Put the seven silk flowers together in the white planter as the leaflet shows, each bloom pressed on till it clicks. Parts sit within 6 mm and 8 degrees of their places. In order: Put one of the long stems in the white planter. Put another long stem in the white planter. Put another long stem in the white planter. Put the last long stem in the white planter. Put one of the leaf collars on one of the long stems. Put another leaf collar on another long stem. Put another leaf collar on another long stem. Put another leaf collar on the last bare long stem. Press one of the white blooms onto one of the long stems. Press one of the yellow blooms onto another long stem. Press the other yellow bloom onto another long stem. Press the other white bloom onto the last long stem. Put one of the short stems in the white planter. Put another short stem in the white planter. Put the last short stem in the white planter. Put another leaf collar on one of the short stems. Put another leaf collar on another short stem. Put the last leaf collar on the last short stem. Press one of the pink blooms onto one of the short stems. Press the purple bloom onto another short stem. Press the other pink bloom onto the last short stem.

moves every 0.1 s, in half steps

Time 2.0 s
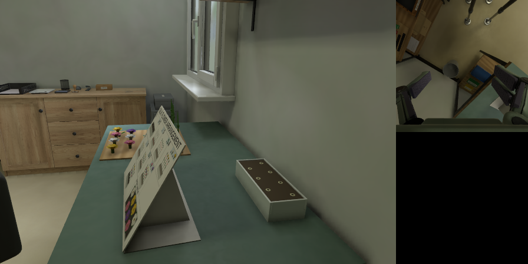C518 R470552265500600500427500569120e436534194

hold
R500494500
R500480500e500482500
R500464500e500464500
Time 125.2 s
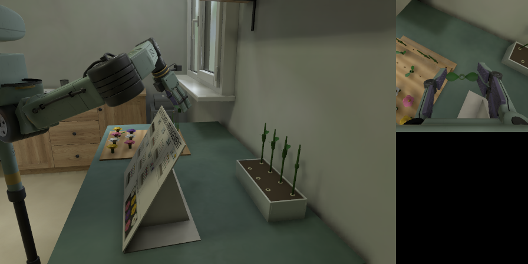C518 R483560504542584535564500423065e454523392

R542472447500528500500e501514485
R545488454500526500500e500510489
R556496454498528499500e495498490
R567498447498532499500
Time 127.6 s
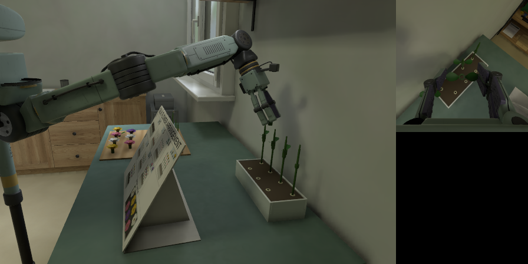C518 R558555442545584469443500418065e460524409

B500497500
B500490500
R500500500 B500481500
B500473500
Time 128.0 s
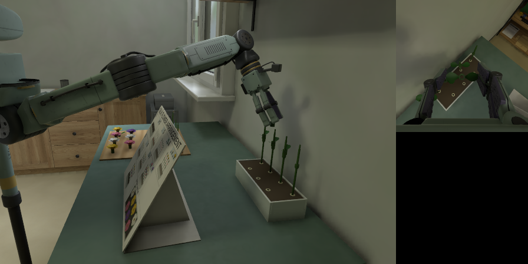C518 R559555437545584469443500418065e461524405

B500469500
B500471500
B500476500
B500486500
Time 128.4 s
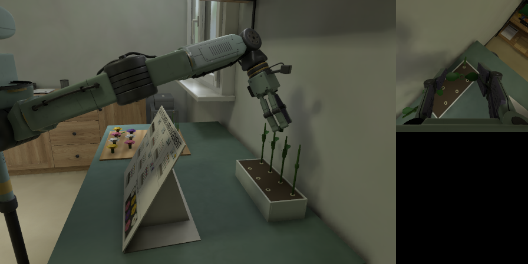C518 R561555425545584469443500418065e463524393

hold
hold
hold
hold
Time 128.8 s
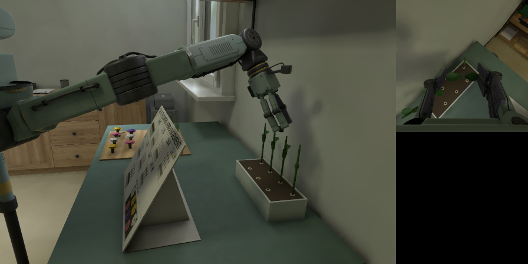C518 R561555426545584469443500418065e463524392

hold
hold
hold
R507502492
R517504482
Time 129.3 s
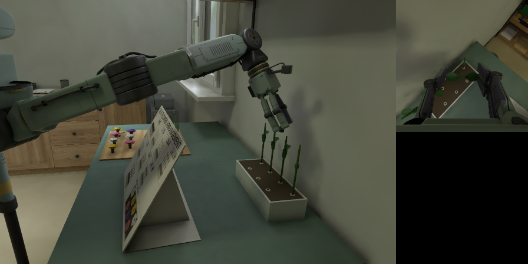C518 R562555425545584469443500418065e464524392

R532508469
R542510459
R538512463
R529512470
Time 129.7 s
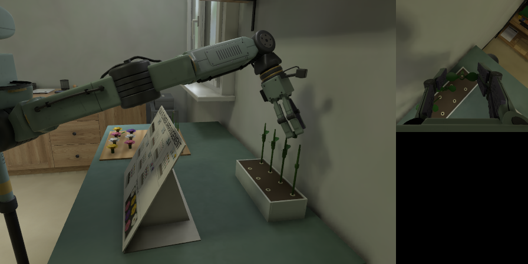C518 R570557417544584469443500418065e465527395

R518512485
R509516493
R503518499
R501518498
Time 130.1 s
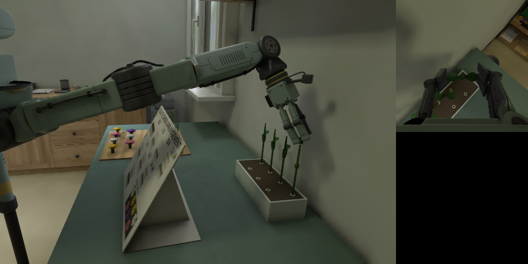C518 R572560415545584469443500418065e466529395

R500520500
R500524500
R500532500
R500538500
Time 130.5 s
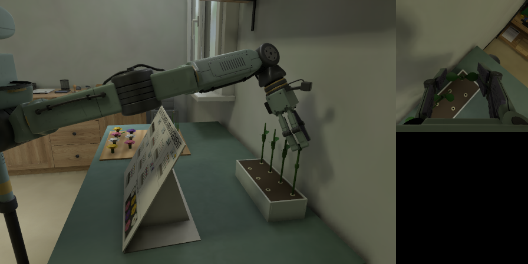C518 R572566415545584469443500418065e466531393

R500540500
R498536499
R498532499
R500526500
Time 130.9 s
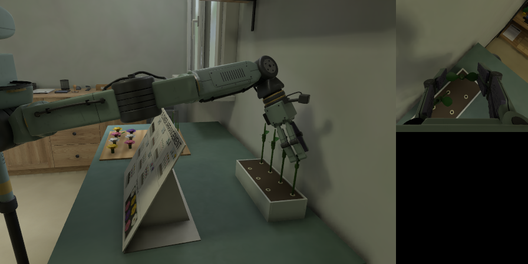C518 R572573415545584469443500418065e466534390

R500516500
R500504500
hold
hold
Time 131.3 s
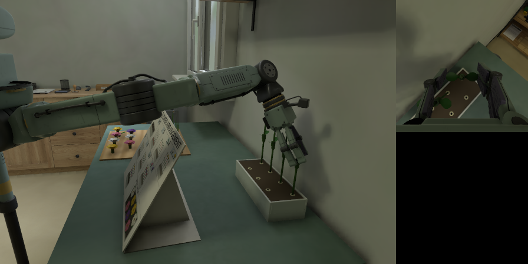C518 R572575415545584469443500418065e467535390

R500500500500500500511
hold
hold
hold
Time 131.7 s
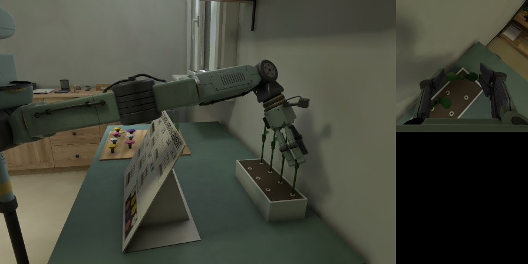C518 R572575415545584469443500418076e467535390

R500498500
R500488500
R500474500
R500462500
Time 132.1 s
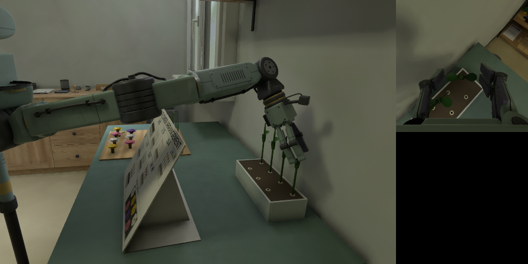C518 R572573415545584469443500418076e466534391

R499454502
R492448512
R480446527500500500490
R464454549500498500500
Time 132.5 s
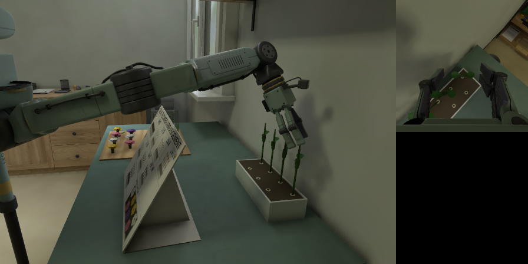C518 R570562418545584469443500418076e465529393

R448462571500496500500
R438480580500494500500
R432492586499492502500
R427500587501490503500
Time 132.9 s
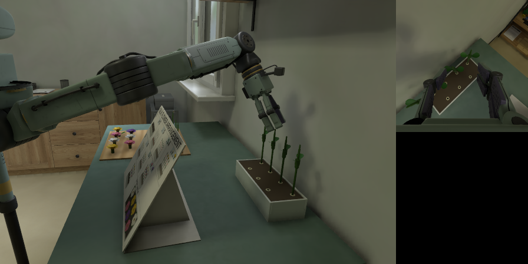C518 R557557434546584471447500415066e463524392

R427502589501486503500
R430502586501486503500
R429502588501486503500
R428502591501484503500
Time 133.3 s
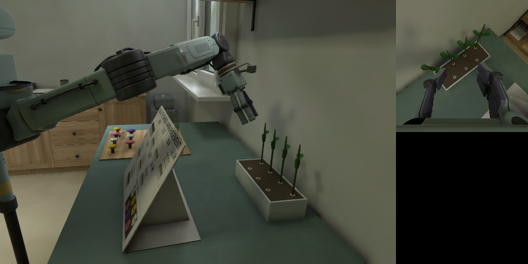C518 R541557453548584476456500410066e462521393

R429500588501482503500
R427500587501482504500
R430500586501482504500
R432502586501480503500e505502535
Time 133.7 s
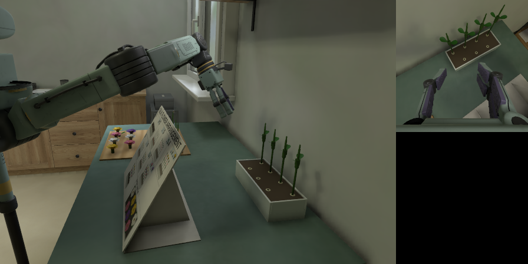C518 R525556472550585483468500405066e462519399

R429502588501478503500
R430500586501478503500
R427500589501478503500
R426500584501480504500
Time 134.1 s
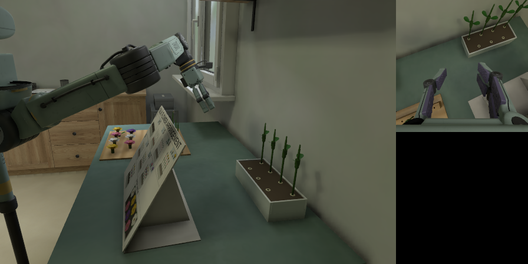C518 R511556489551586491482500402066e463519408

R425502582501480504500
R421514574501478503500
R418526567501478503500
R417536562501480503500
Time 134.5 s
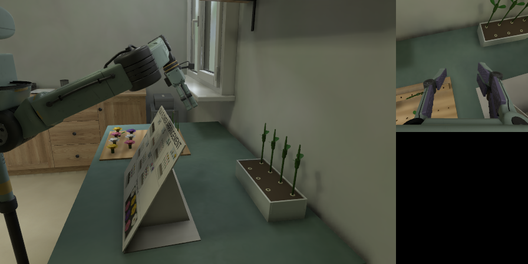C518 R492559507550587500500500400066e462519417

R413546561499480502500
R417548556499482502500
R415548557501482503500
R417546556501484503500e497526550
